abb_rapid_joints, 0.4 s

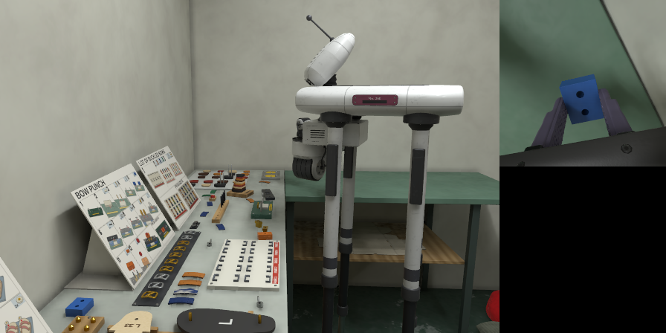R joints 109 103 -90 75 -78 93 56, 437 -573 117, 0 -1 -100, 100 0 0, 41. Torso joints 550. Base. Camera -186 1498 516, 41 -90 -18, -91 -41 -1
MoveAbsJ [109.3,102.8,-89.5,74.9,-77.9,93.4,55.8], vmax, fine, tool0;
g_MoveTo 41.2;
Set_torso [549.6];
Set_base [0.0,0.0,0.0];

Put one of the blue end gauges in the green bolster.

MoveAbsJ [109.4,102.8,-89.5,74.9,-77.9,93.4,55.8], vmax, fine, tool0;
g_MoveTo 31.2;
Set_base [-21.2,74.5,5.6];
